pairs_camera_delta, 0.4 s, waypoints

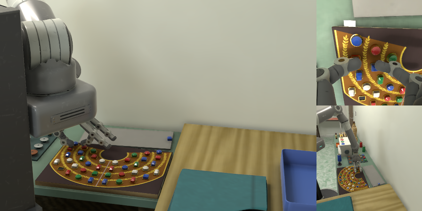R -289 141 1903, 10 93 36, 98 -2 -21, 25, tips 0 -28 163, 30 125 157, 0 21 161, -30 122 160. Base. Camera 892, 2 -93 -37

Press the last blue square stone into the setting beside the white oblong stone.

position x=+99 y=-25 z=+30 rotation rx=+0.4 ry=+23.6 rz=+8.2 grip=-2 thumb thumb_x=+0 thumb_y=+4 thumb_z=-5 index index_x=+0 index_y=+0 index_z=+0 middle middle_x=+0 middle_y=+0 middle_z=+0 ring ring_x=+0 ring_y=+3 ring_z=-2 | base forward=+0 left=+0 turn_left=+0.0
